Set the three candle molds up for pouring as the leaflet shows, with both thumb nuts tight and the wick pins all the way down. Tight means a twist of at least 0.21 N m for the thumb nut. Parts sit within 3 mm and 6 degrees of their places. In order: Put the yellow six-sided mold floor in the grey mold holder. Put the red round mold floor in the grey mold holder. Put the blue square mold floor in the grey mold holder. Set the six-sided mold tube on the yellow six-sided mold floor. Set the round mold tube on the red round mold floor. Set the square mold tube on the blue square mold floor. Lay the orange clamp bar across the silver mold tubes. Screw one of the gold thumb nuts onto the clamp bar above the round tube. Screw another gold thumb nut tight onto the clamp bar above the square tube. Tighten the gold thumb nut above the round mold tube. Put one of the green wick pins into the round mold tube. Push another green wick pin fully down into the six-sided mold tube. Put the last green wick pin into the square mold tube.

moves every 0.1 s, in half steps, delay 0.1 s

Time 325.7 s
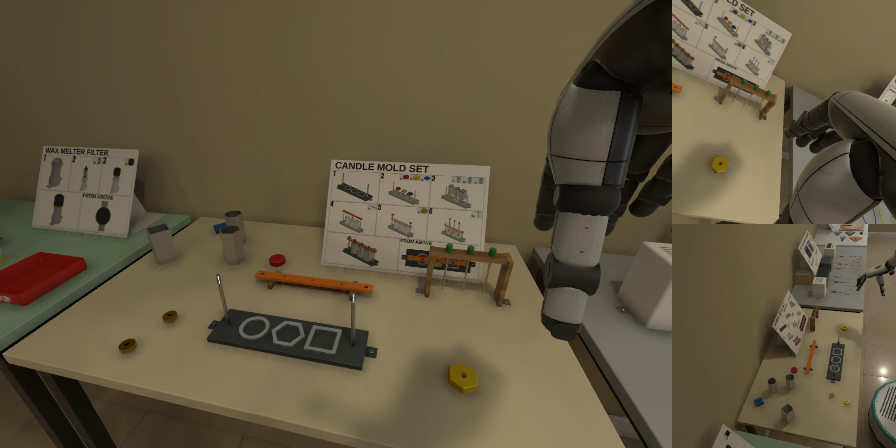C526 R548537305500600500551500586136t521485675i530648677m506649678r482650673l460647646e451463216

hold
Ri499500500m500498500
Ri497500500m500473498r500485502l500497502
Ri494500500m501437479r501441491l502469509
Ri493500499m502423446r502416458l509424494
Rm503445439r503430424l511414454
Rm502477457r501468434l507445436
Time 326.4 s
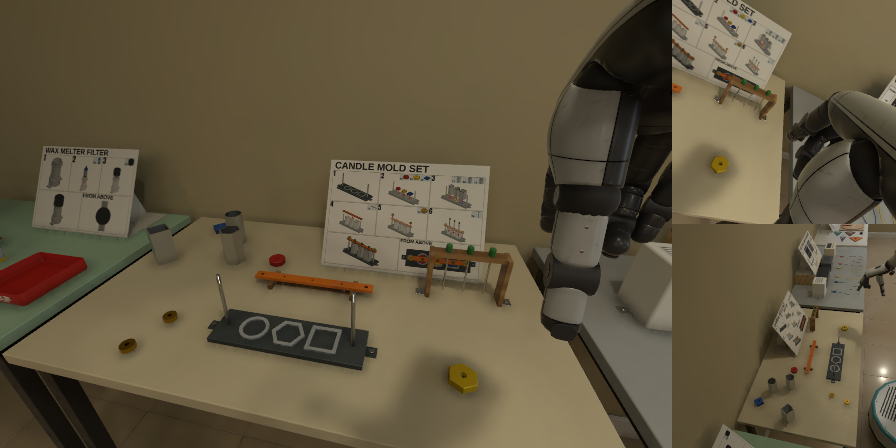C526 R548537305500600500551500586100t521484675i522644678m508567628r484562630l468569638e451463216

Rm501495484r501494466l501486451
R500500500m500498491r501500492l499502478
Rm500500493r501500497l500502493
Rl501500497 B501503500
Rl501500498 B504512500
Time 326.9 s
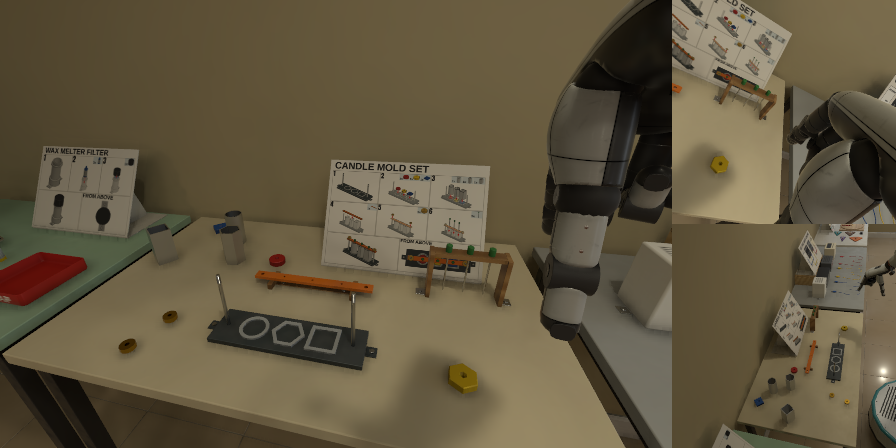C526 R548537305500600500551500586097t521484675i522643678m509562606r486557594l469555586e451463216

Rl501500498 B508525500
B511537500
B514546500
B516553500
B517558500
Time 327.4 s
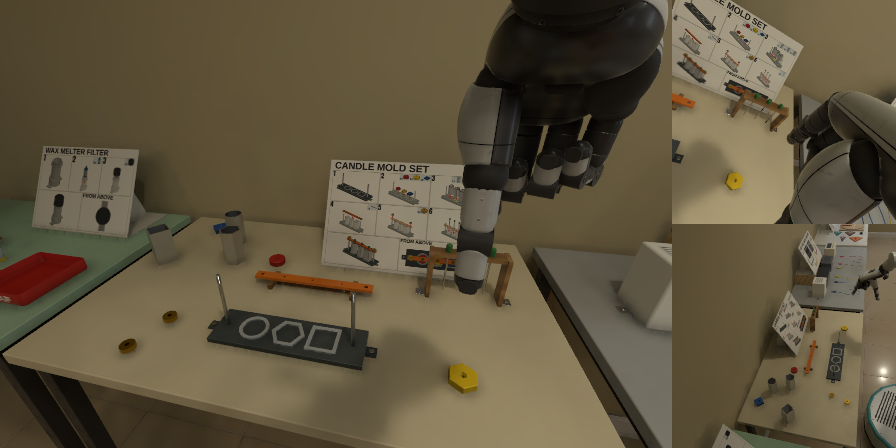C526 R533537322500600500551500586097t521484675i522643678m509562605r486557593l470555585e436463232

B518560500
B518558501
B517554501
B515548500
B512539500
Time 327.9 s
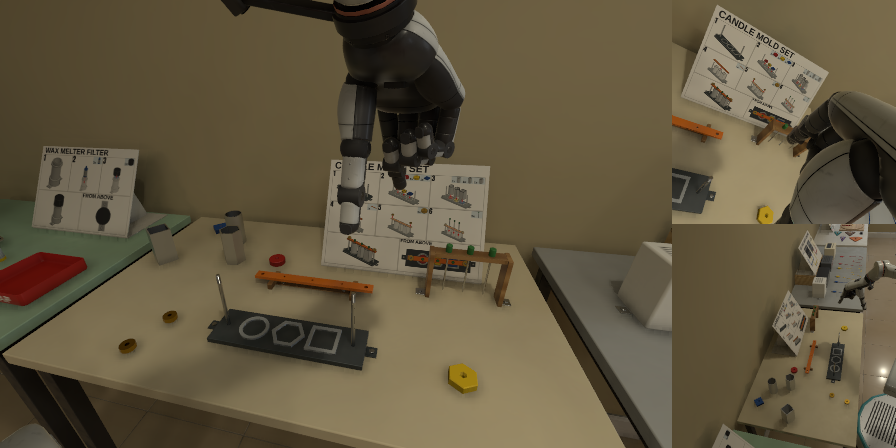C526 R511537346500600499551501586097t521484675i522643678m509562605r486557593l470555585e414463256

B509530500
B505518500
hold
hold
B500500500
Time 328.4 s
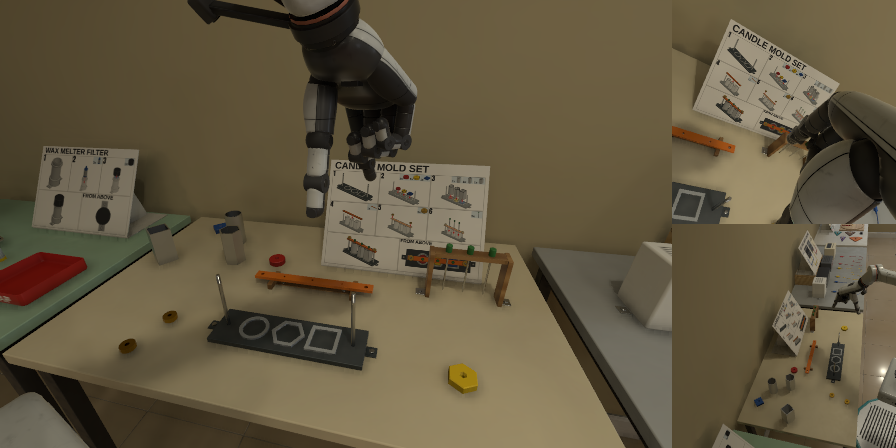C526 R505537352500600499551500586097t521484675i522643678m509562605r486557593l470555585e408463263

R498504499500500500500
R497514501e500516500
R500528500e500532500
R501542498e500542500
R500550500e500542500
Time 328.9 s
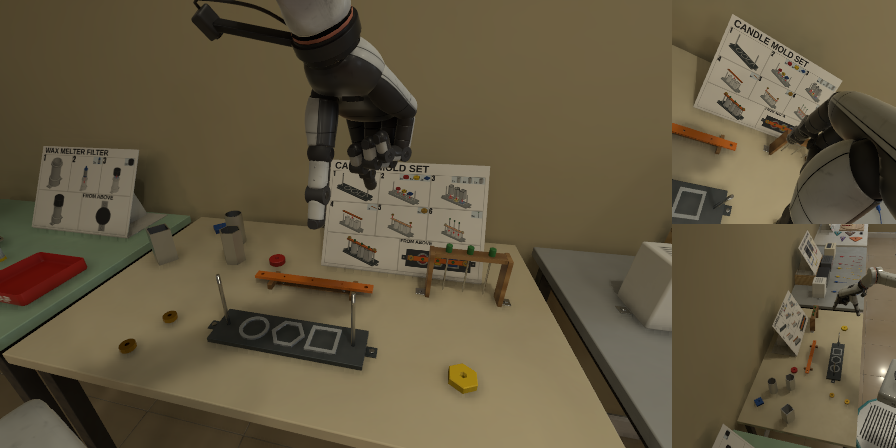C526 R505543352500600499551501586097t521484675i522643678m509562605r486557593l470555585e408469263

R500548500e500542500
R500546500e500542500
R499540497e500542500
R499540497e500542500
R501540498e500540500
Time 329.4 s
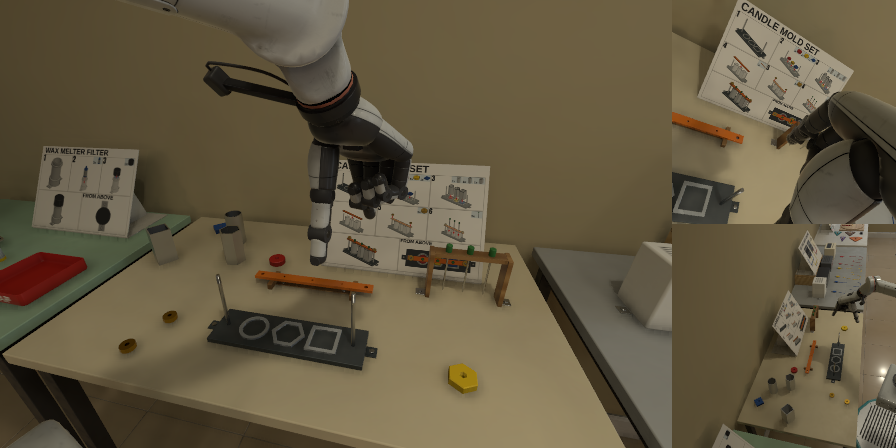C526 R505556352500600499551501586097t521484675i522643678m509562605r486557593l470555585e408480263

R500540500e500540500
R500538500e500540500
R500538500e500540500
R498538499e500540500
R498534499e498540499
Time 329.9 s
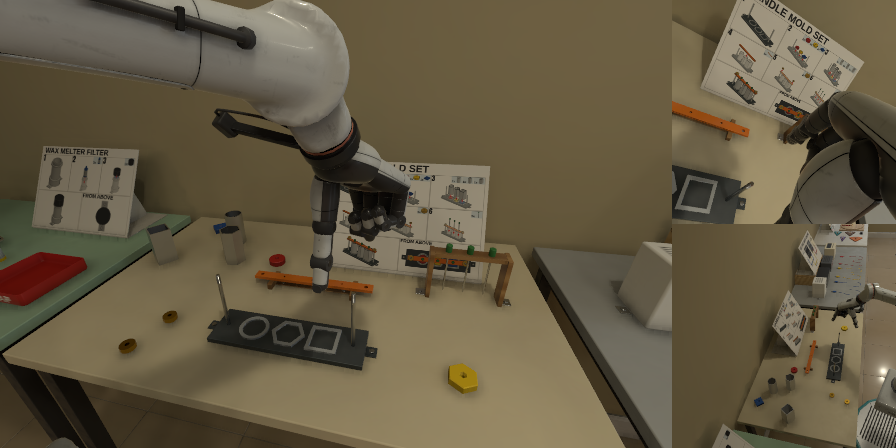C526 R505567352500600499551501586097t521484675i522643678m509562605r486557593l470555585e408491263

R501522498e498538499
R501510498e500522500
hold
hold
hold
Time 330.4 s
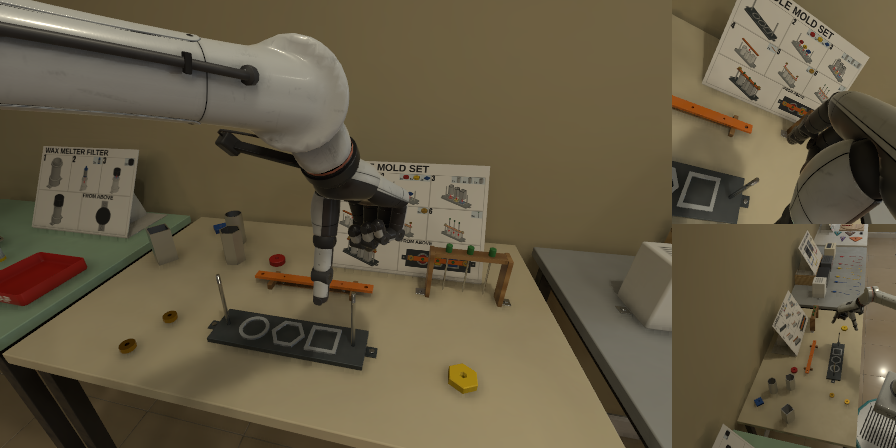C526 R505570352500600499551500586097t521484675i522643678m509562605r486557593l470555585e408496263

hold
R521508494500502500500t500502501i499500500
R546518489500506500500t500507501i500494500
R568530484500510500500t500511501i500490500
R581538480500512500500t500514501i500489500
R588544479501512498500i500490500
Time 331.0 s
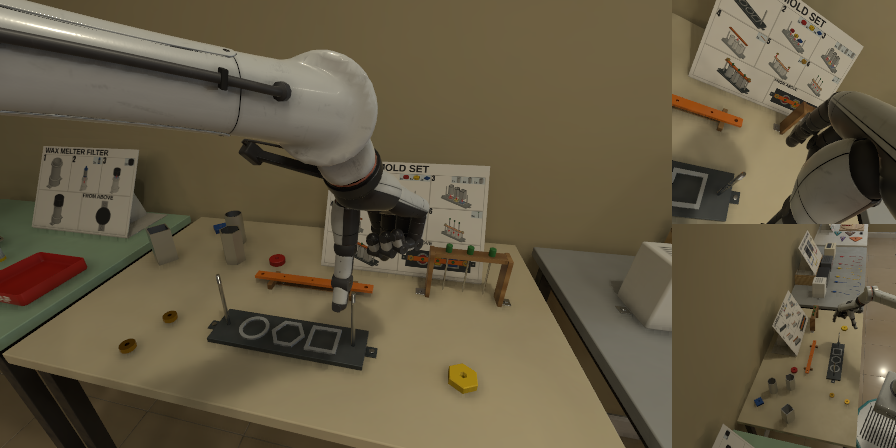C526 R516575349500600499555501583085t521492676i522634678m509562605r486557593l470555585e416496268

R589548477501514498500i500491500
R588552479501514498500t500503498i500497499
R586556480501514498500t500508500i500497500
R579562479500516496500t500504500i500496500
R575568479500516496500t500515501i501482500m500500496r500501497l500500497
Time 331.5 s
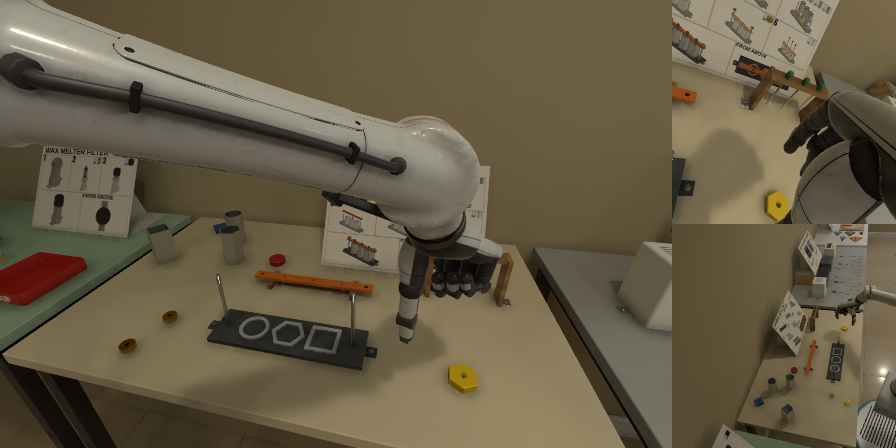C526 R540589344498600499565501576067t522505677i522625678m509562605r486557593l470555585e433497276

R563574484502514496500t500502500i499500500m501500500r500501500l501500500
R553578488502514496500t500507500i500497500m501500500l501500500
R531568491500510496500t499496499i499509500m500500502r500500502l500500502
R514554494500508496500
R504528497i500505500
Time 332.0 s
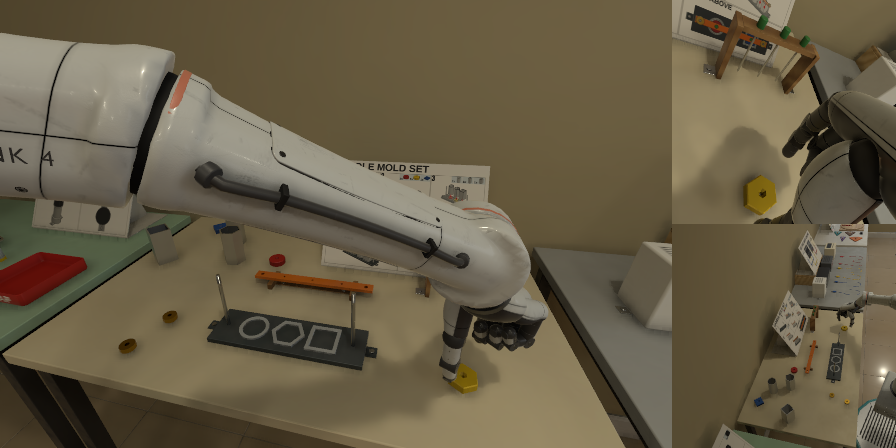C526 R554609340499600500573501568058t521512677i521620678m509562605r486557593l470556585e446501281

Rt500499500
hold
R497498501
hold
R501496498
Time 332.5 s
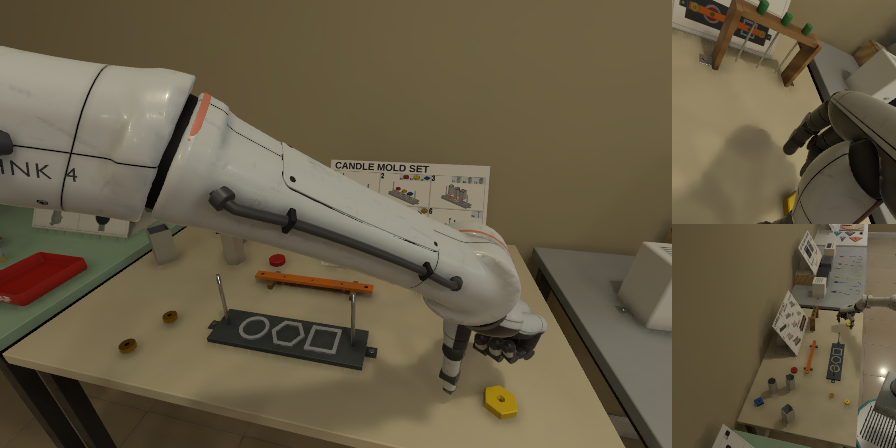C526 R554611340500600500574500567062t521509677i521623678m509562605r486557594l469556585e446501281

R506482492
R513470482500502500500
R527476467500504500500
R535494457499506502500
R529516463
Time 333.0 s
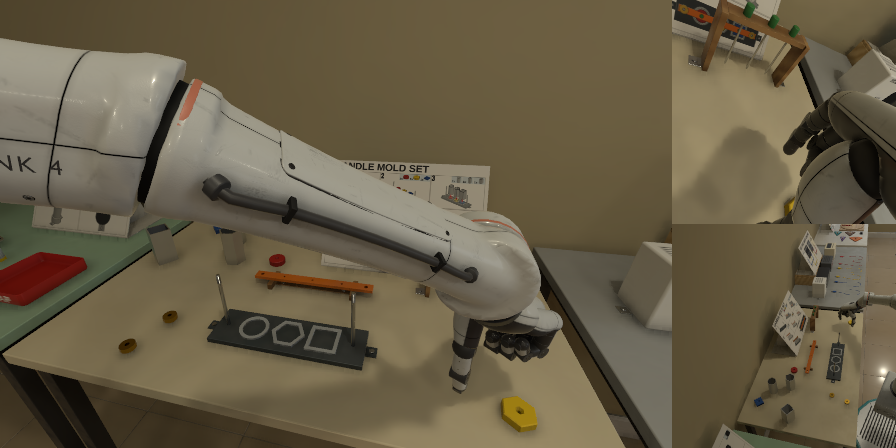C526 R559607335500600500576500565062t521509677i521623678m509562605r486557594l469556585e448501279

R519526476500502500500
R508520488
hold
hold
hold
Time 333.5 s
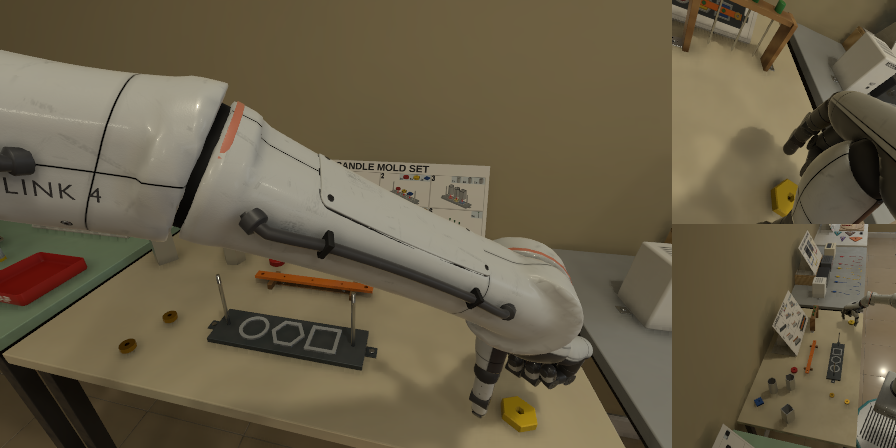C526 R562611330500600500577500564062t521509677i521623678m509562605r486557594l469556585e451502279

hold
hold
hold
R498496499
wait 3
R504484495500504500500
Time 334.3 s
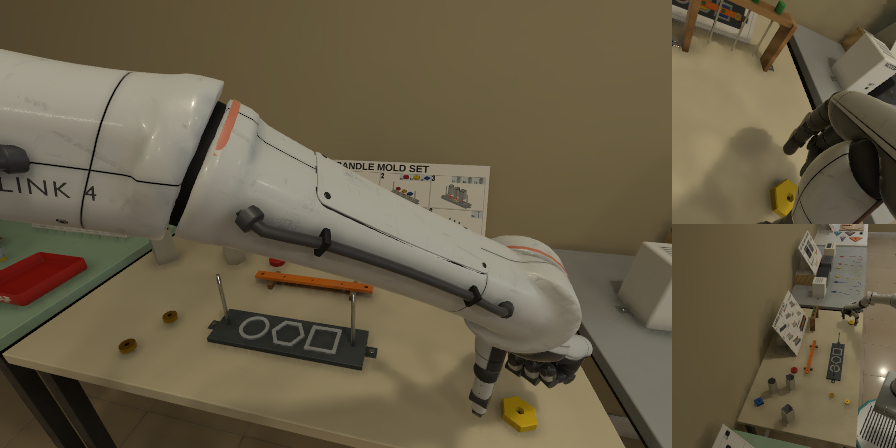C526 R562611330500600500577500564062t521509677i521623678m509562605r486557594l469556585e451502279

R511470487500506500500
R522476477500508500500
R530494470500510500500
R528514476500508500500
R516524486501506498500
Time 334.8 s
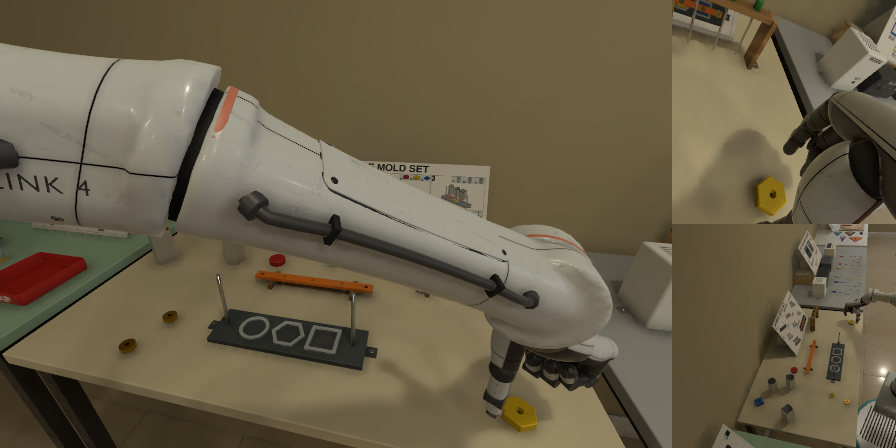C526 R568608325500600500581500559062t521509677i521623678m509562605r486557594l469556585e453503278

R506520492
hold
R498498499
hold
R497502501t500503500i500498500
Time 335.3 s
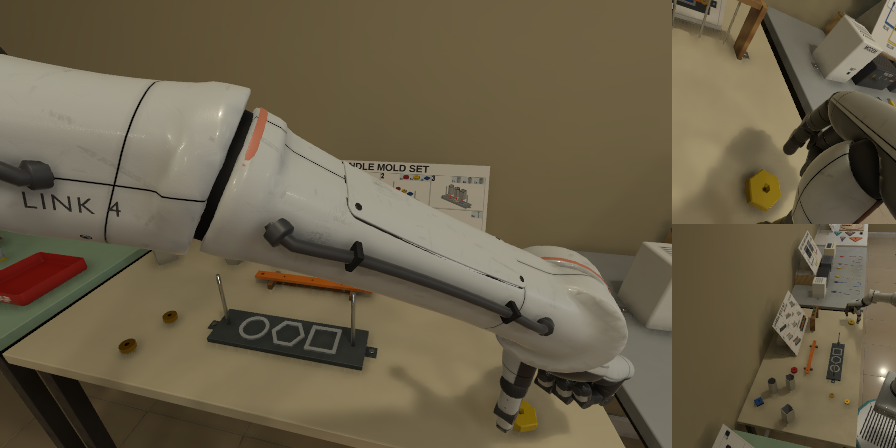C526 R570611324500600500582500557062t521509677i521623678m509562605r486557594l469556585e454504278

R500516500t500508500i500493500
R500530500t500512500i500489500
R500534500t500511500i500489500
R498526499500500500500t500510500i500488500
R498516499t500509500i500488500
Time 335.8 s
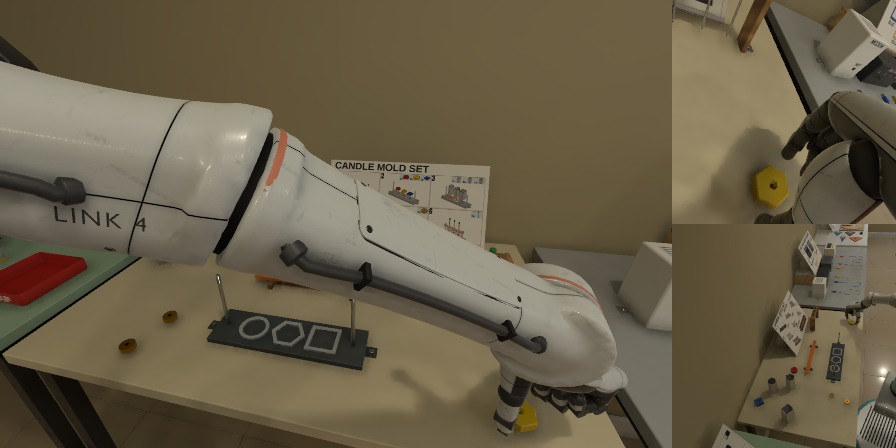C526 R570617324500600500582500557044t521522677i521611678m509562605r486557594l469556585e457505279

R498508499t500509500i500487500
Rt500509500i500494500
Rt500504500i500494500
Rt501507499i501489498m500500499r500500499l501500498
Rt502518495i503477494m500500496r500500496l501500496
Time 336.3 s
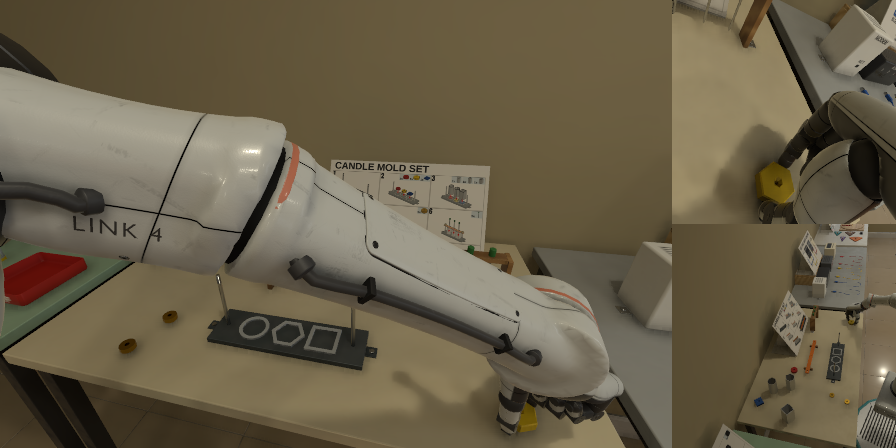C526 R570619324500600500582500557026t521533677i522599679m509562605r486557594l469556585e457505279

Rt503527492i504471491m500500495
Rt502525494i503476493m500500495r500500496l501501496
R498496499t501523495m500500496r500500496l501501496
R495484493500498500500t501522495i502477494m500500496r500500496
R486468482500496500500t501520495i502479494m500500496r500501496l500501497
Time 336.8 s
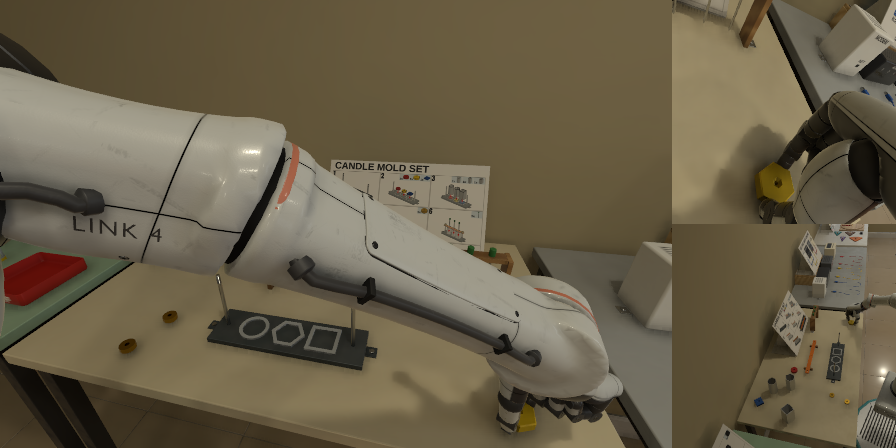C526 R570619324500600500582500557023t522534676i522595678m509562598r486557587l470557579e457505279

R464456473500492500500t501518496i502481495m500500496r500501496l500501497
R438454472500488500500t501516497i503484496m500500496r500501496l500501497
R418460482500484500500t501514497i503485496m500500496r499501496l500501497
R403466493499482502500t501513498i502486497m500501496l500501497
R399474506499482502500t500512498i501487497r499502498l500501498
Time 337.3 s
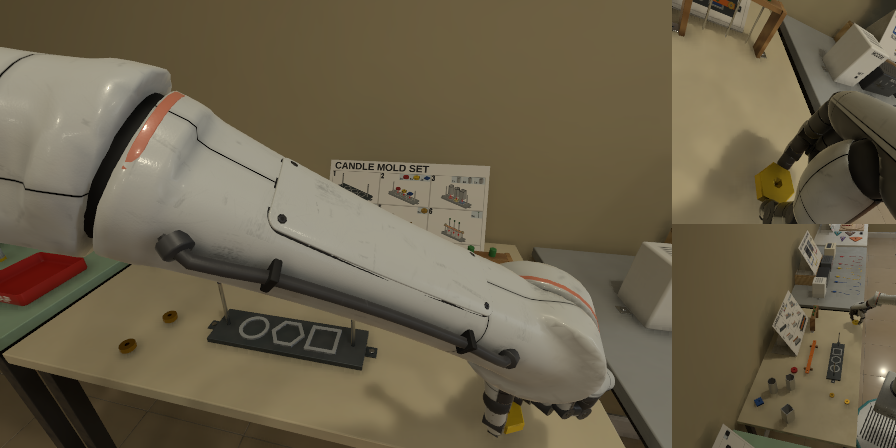C526 R555608318501600500575499566024t521534676i522595678m509562591r486558581l469558574e439498274

R397480514499480502500m500502498
R396484521498480504500i502488497r500502499
R399488524500482504500t501512498i502489498r500502499
R399492529500482504500t501511498
R399494533500482504500
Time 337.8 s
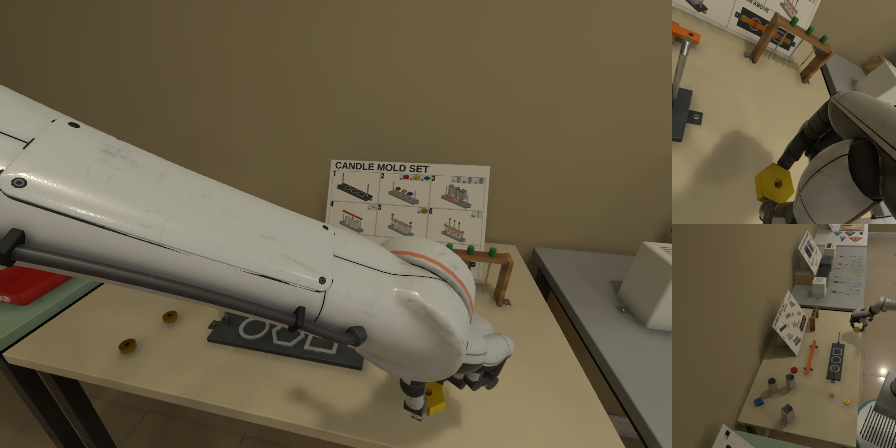C526 R527604323502600500563499578025t521533677i522596678m509564589r486561580l469559572e417496269

R402494537501482503500t501510498i501489497
R404498542501480503500t501509498i501491498
R405500545500480504500t501508498
R406504547500482504500t501510498
R407506553501482503500t501512498i501489498
